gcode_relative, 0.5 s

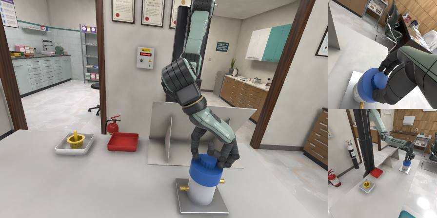R 695 -58 161, -1 0 -100, 29 96 -1, 54, tips 19 19 149, 31 93 150, 8 92 150, -14 48 77. Base. Camera 1063 -243 445, -93 9 -35, 5 99 10

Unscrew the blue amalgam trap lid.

G91 G1 X0.4 Y0.5 Z-0.5 A-0.1 B-0.1 C-38.2 S53.6
M100 (ring) 0.0 -0.2 1.2
